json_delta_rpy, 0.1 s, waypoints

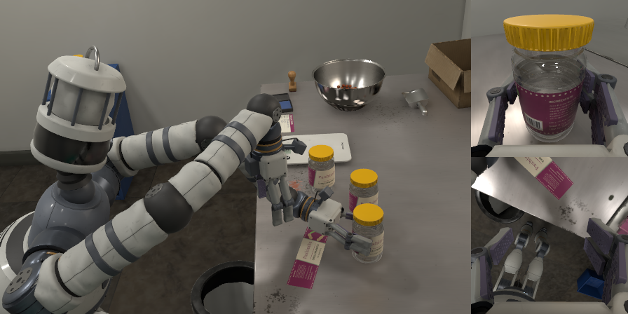R 465 53 219, 1 0 -100, 44 -90 0, 93. L 688 117 69, 86 -49 -14, -50 -87 0, 67. Camera 523 -905 948, -11 84 -53, 99 7 -10

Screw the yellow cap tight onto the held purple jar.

{"right": {"position": {"x": 10.8, "y": -21.5, "z": 0.0}, "rotation": {"roll": 0.0, "pitch": 0.0, "yaw": -0.1}}, "left": {"position": {"x": -7.6, "y": -7.1, "z": 15.0}, "rotation": {"roll": 0.1, "pitch": 0.1, "yaw": -0.1}, "grip": 0.49}}
